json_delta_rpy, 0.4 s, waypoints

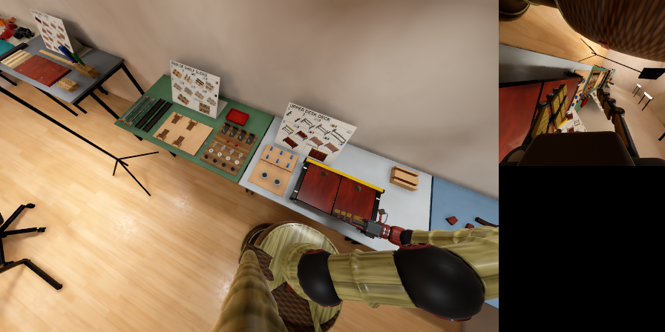R 329 -135 180, 3 90 -44, -42 41 81, 65. Base. Camera 29 211 1054, 36 18 -91, 44 -90 0

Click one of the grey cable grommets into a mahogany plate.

{"arm": {"position": {"x": 15.1, "y": 68.1, "z": -5.7}, "rotation": {"roll": -13.8, "pitch": -8.2, "yaw": 30.6}}, "base": {"forward": 0.0, "left": 0.5, "turn_left": 0.0}}
